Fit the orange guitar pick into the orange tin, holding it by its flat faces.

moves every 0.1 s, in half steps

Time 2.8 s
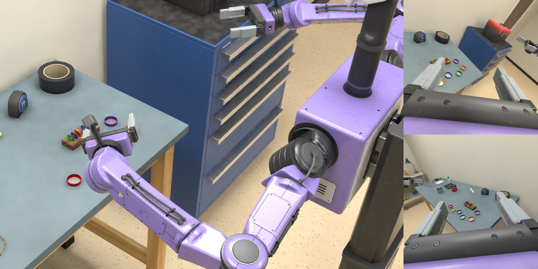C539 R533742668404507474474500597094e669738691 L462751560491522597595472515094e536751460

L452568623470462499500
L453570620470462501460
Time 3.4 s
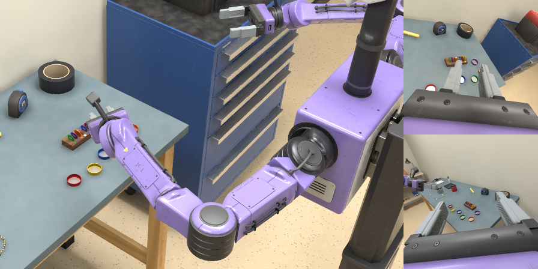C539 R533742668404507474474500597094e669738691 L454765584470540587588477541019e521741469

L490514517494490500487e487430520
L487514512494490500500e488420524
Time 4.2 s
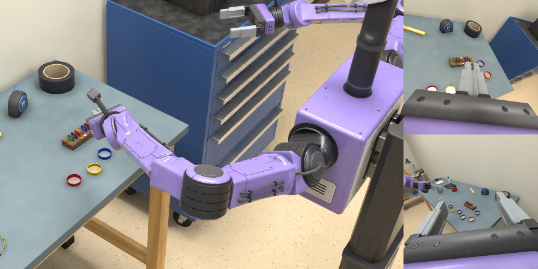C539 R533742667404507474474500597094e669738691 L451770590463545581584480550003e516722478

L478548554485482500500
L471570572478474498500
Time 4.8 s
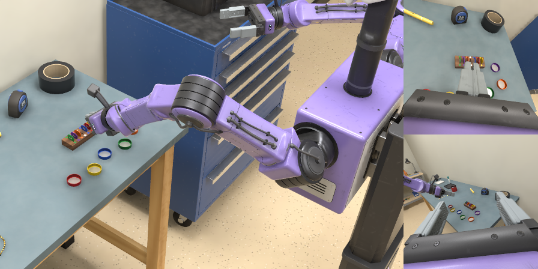C539 R533742668404507474474500597094e669738691 L444788606449559563572489569003e511700522

L476604570474468500500e524530710
L483586559478474500500e529542674
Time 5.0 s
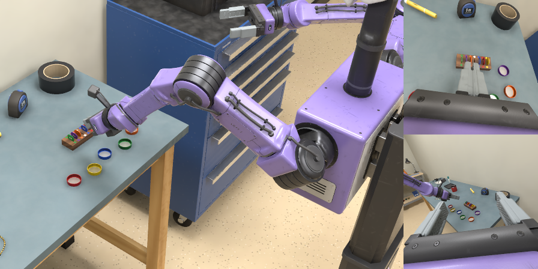C539 R533742668404507474474500597094e669738691 L441796612444563553565494576003e512701540

L488564546485482500500e528538629
L495542530489488500500e523530585
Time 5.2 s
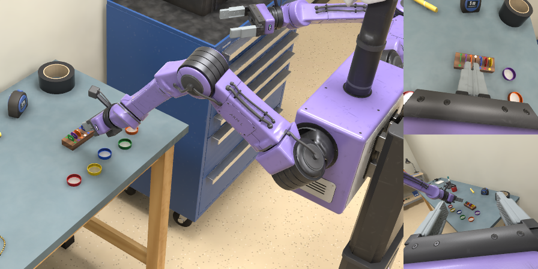C539 R533742668404507474474500597094e669738691 L440802616441566547561498580003e514705551

L498524516e515518548
Le507510523
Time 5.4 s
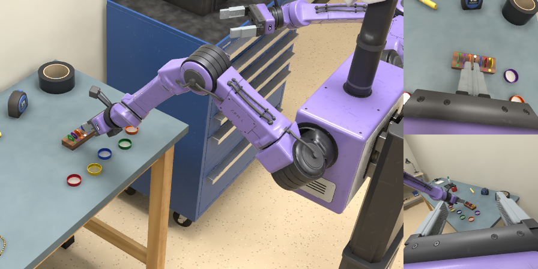C539 R533742668404507474474500597094e670738691 L440805618440567544559500581003e516706556

hold
hold
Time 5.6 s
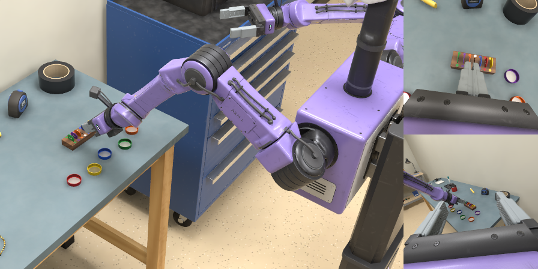C539 R533742668404507474474500597094e670738691 L440805618439567543558500581003e516707557

hold
L493500505
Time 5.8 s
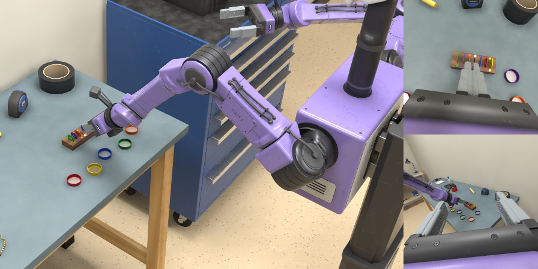C539 R533742668404507474474500597094e670738691 L440805618439567543558500581003e516707557

L485500510
L471500518
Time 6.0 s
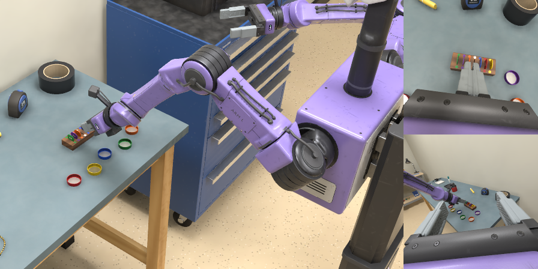C539 R533742668404507474474500597094e670738691 L438805619439567543558500581003e516708558

L460504524500498500500e491532516
L455508529e488540518
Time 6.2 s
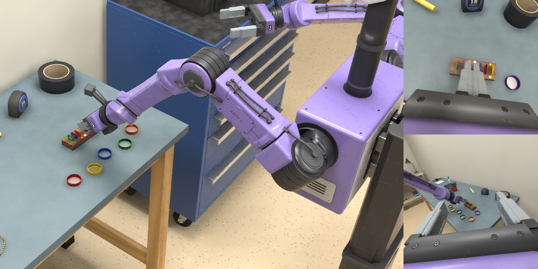C539 R533742668404507474474500597094e670738691 L435805621439567543558500582003e516710559

L459514527
L471520520
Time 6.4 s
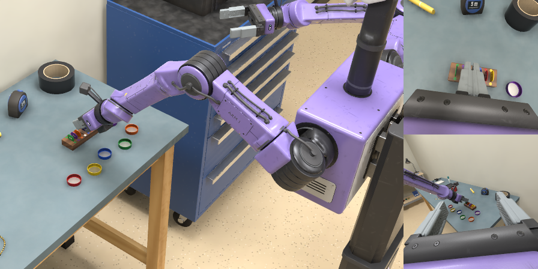C539 R533742668404507474474500597094e669738691 L432807623439567543558500582003e515713561

L483526511
L491528506
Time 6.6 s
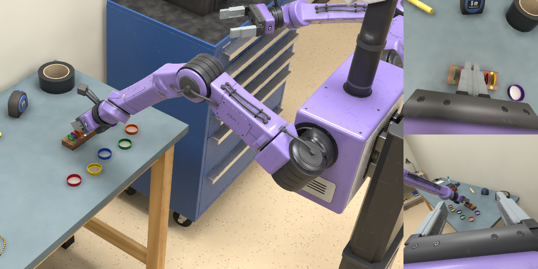C539 R533742668404507474474500597094e669738691 L430809624439567543558500582003e514716562

L496526501
L498518501
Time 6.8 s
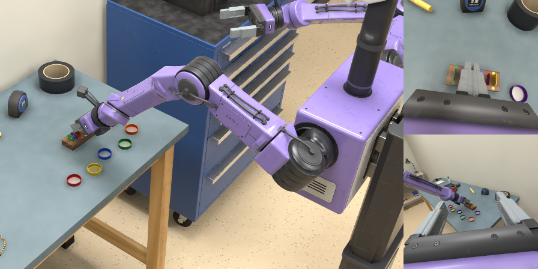C539 R533742668404507474474500597094e670738691 L430811624439567543558500582003e513718562

L500514500
hold
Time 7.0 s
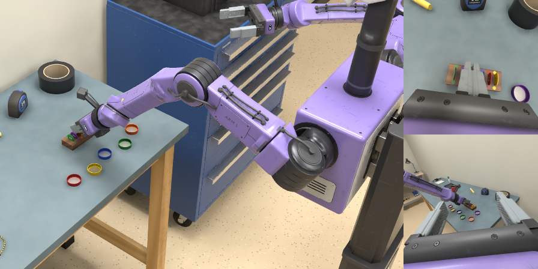C539 R533742668404507474474500597094e670738691 L430812624439567543558500582003e513719562

hold
hold
L500500500500500500495
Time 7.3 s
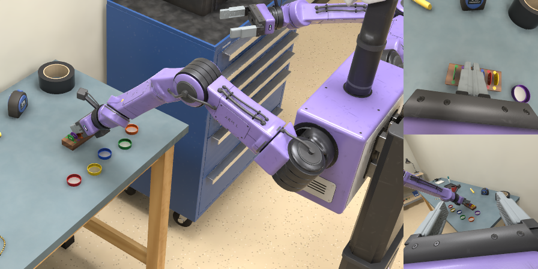C539 R533742668404507474474500597094e670738691 L430812624439567543558500582003e512719562

hold
hold
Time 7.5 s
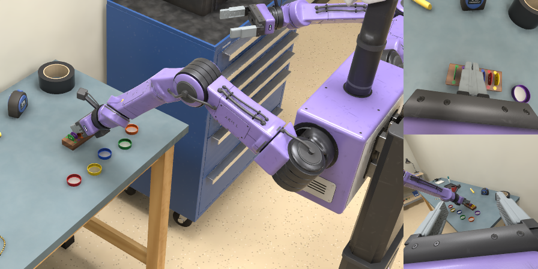C539 R533742668404507474474500597094e670738691 L430812624439567543558500582001e512719562

hold
hold
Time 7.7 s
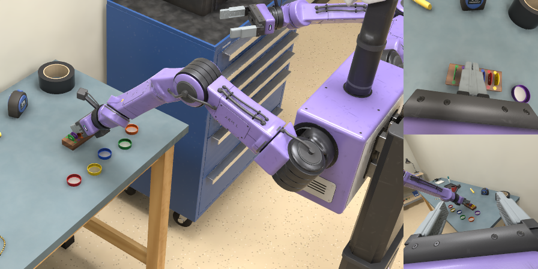C539 R533742668404507474474500597094e670738691 L430812624439567543558500582001e513720562

hold
L502494499
L502484499
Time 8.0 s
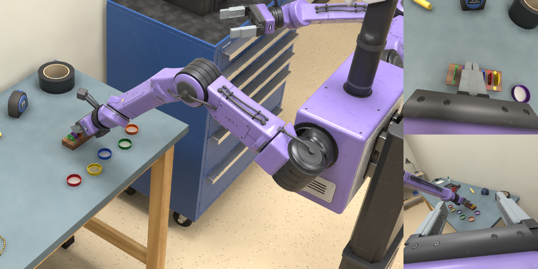C539 R533742668404507474474500597094e670738691 L430812624439567543558500582001e513719562

L500466500
L502450499502500499500
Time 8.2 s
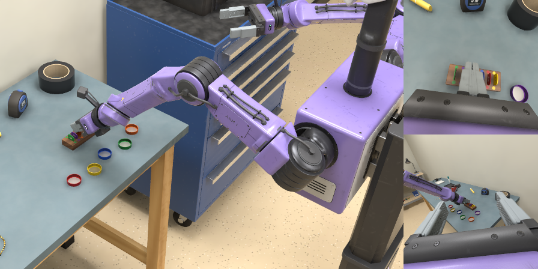C539 R533742668404507474474500597094e670738691 L430810624439567543558500582001e513718562

L515434505509500494500
L532428511517498489500
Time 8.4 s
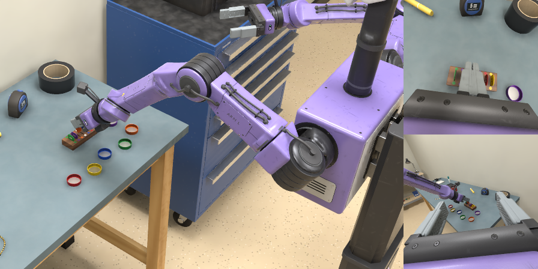C539 R533742668404507474474500597094e670738691 L431805624439567543558499582001e514714561

L565440523525498481500
L597462537530498477500
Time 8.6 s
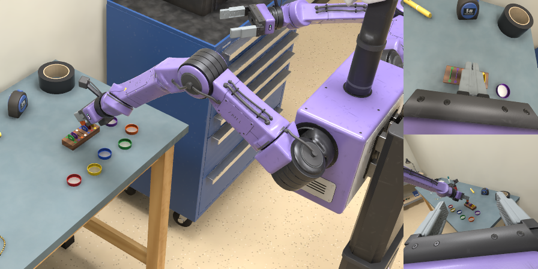C539 R533742668404507474474500597094e670738691 L434800626442566547557492582001e515709557

L620484547533500476500
L631502553535500475500
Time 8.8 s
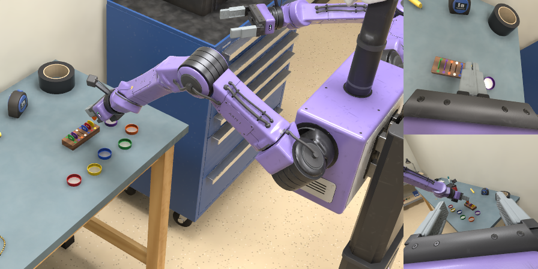C539 R533742667404507474474500597094e670738691 L443798629446566552555481581001e514706553

L629512554536500477500
L622522552534498478500
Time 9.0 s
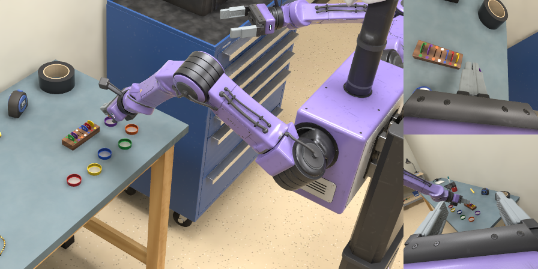C539 R533742668404507474474500597094e670738691 L454799633450564558553470579001e511707547

L598532541530498479500
R500500500 L572542529526500483500
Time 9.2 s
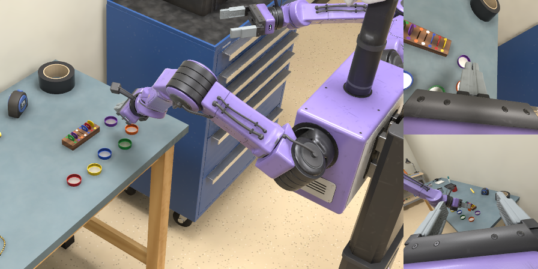C539 R533742667404507474474500597094e670738691 L463801637453561563551460576001e508711543

L541542516519500488500
L520536507514500492500
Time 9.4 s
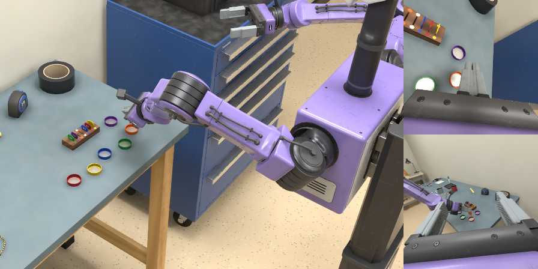C539 R533742668404507474474500597094e670738691 L467805638455559567549454574001e504716541

L507524501
hold
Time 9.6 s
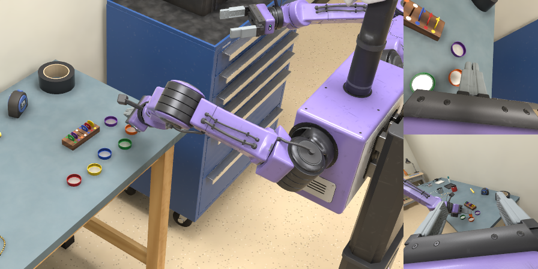C539 R533742668404507474474500597094e670738691 L468807639456558568548451573001e502720539

hold
hold
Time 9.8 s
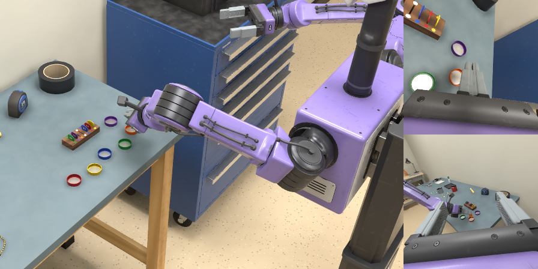C539 R533742668404507474474500597094e670738691 L468808639456558569548450572001e502721539

hold
hold
L499510498
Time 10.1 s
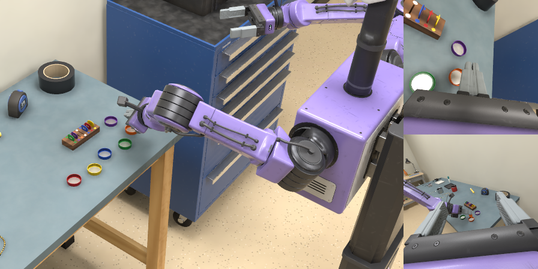C539 R533742668404507474474500597094e670738691 L468808639456558569548450572001e502721538

L499518496
L499528496
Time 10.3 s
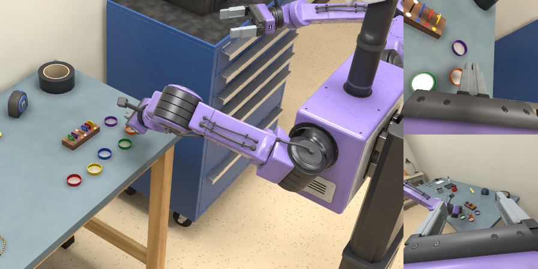C539 R533742668404507474474500597094e670738691 L468809639456558569548450572001e502722538

L499532498
L499532498
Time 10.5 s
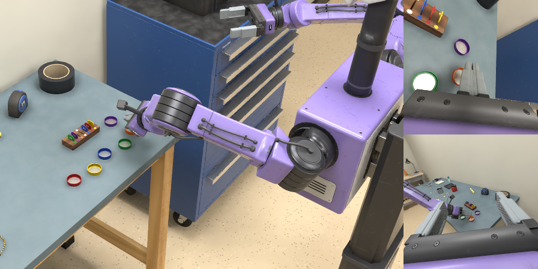C539 R533742668404507474474500597094e670738691 L467811638456558569548450572001e501724538

L500524500
hold
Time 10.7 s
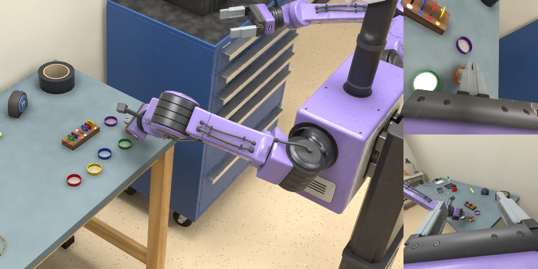C539 R533742668404507474474500597094e670738691 L468814638457558569548450572001e500726538

L500506500500500500511
hold
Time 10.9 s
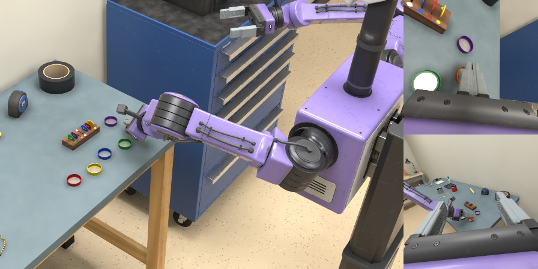C539 R533742668404507474474500597094e670738691 L467814638456558569548450572011e500727539

hold
hold
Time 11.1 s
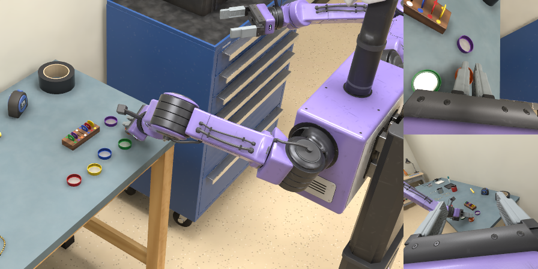C539 R533742668404507474474500597094e670738691 L467815638457558569548450572012e500727539

hold
hold
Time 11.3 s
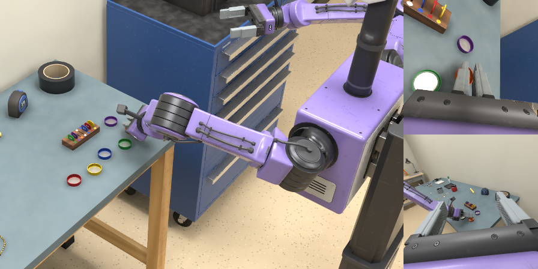C539 R533742668404507474474500597094e670738691 L467815638457558569548450572012e500727539

L499498498
L497494497
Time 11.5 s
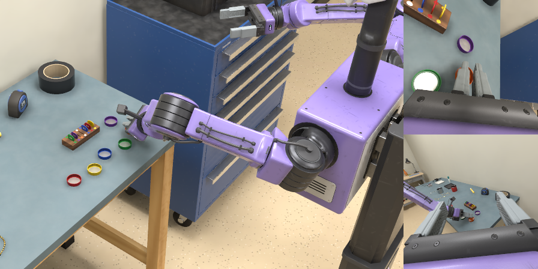C539 R533742668404507474474500597094e670738691 L468815638457558569548450572012e500727539

L494484491
L493476488
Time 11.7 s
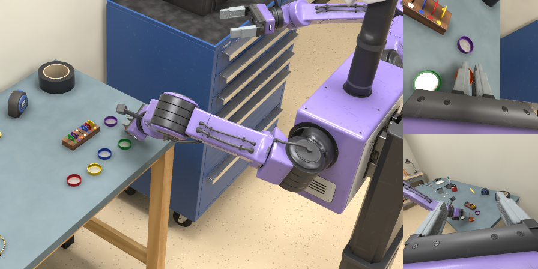C539 R533742668404507474474500597094e670738691 L467814638457558569548450572012e500726538

L493464483
L496454478500500500540
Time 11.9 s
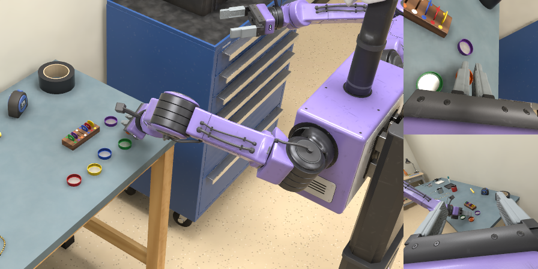C539 R533742668404507474474500597094e670738691 L466811637456558569548450572012e501724537

L502444473500500500540
L510436470500500500540
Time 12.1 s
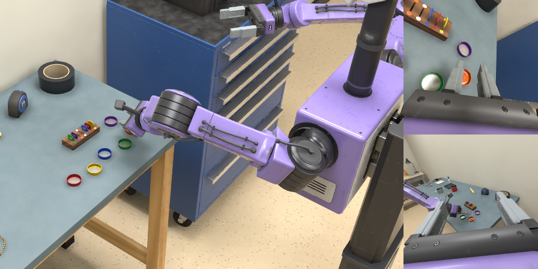C539 R533742668404507474474500597094e670738691 L466807635457558569548450572045e501721534

L517432467500500500515
L522434470
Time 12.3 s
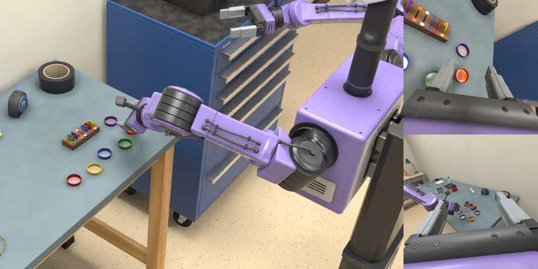C539 R533742668404507474474500597094e670738691 L467802632456558569548450572060e502716531

L520446475
L514462481
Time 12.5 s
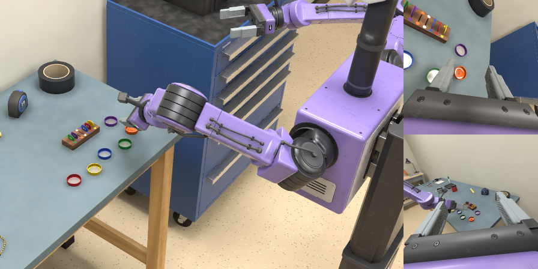C539 R533742667404507474474500597094e670738691 L469797630456558569548450572060e504712528

L509478490
hold
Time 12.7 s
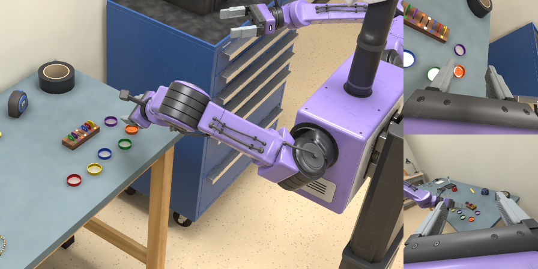C539 R533742668404507474474500597094e670738691 L470795629456558569548450572060e505710527

hold
hold
